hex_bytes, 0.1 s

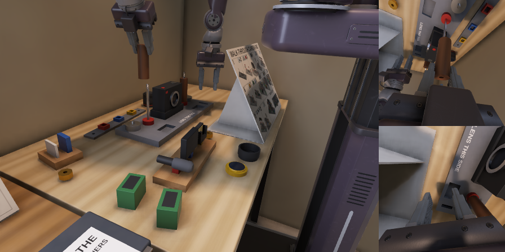R 79 212 860, 0 100 0, -100 0 -3, 42. L -125 71 696, 10 85 51, -98 -1 21, 30. Base. Camera 331, 2 40 92, 100 -5 0

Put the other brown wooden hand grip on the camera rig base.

8008008008008008008E87E37FC82C800800800C88800800800
